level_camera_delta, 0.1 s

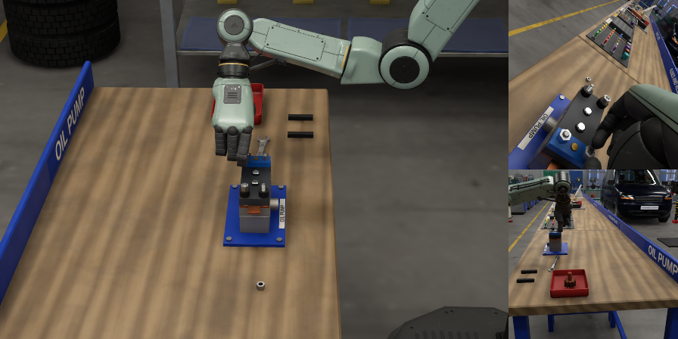R -38 935 1437, 0 100 0, -7 0 -100, 4, tips 22 40 128, 24 74 131, 8 52 89, -14 48 80. Base. Camera 1859, -1 56 83, 100 2 0

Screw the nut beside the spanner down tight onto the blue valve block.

R504500501499511501499t500500500i500500500m500500500r500500499 B500500500
